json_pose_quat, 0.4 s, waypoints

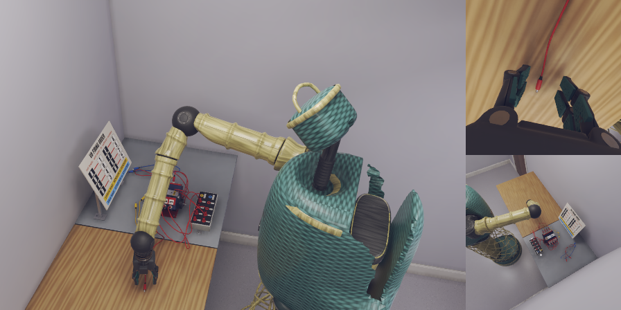R 603 123 49, 0 0 -100, -91 -42 0, 59. Base. Camera 56 934 1534, 21 -73 -65, -94 -34 8
{"arm": {"position": [0.603, 0.123, 0.049], "rotation": [0.002, -0.843, 0.537, 0.001], "gripper": 0.059}, "base": [0.000, 0.000, 0.000]}

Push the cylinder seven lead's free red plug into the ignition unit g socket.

{"arm": {"position": [0.603, 0.122, 0.042], "rotation": [0.004, -0.844, 0.536, 0.001]}, "base": [0.000, 0.000, 0.001]}
